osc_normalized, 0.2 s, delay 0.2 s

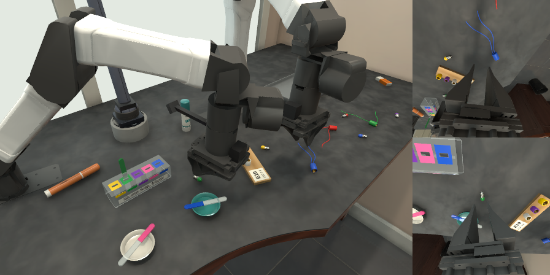R 271 63 46, -7 -2 -100, -37 93 1, 24. L 345 307 72, 8 -8 -99, 99 13 7, 28. Camera 623 -146 447, -66 43 -61, 54 84 0

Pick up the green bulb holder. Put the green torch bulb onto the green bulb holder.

[0.001, 0.003, -0.007, 0.000, 0.000, 0.000, 0.36, 0.039, 0.288, -0.007, -0.045, -0.017, 0.377, 0.26]
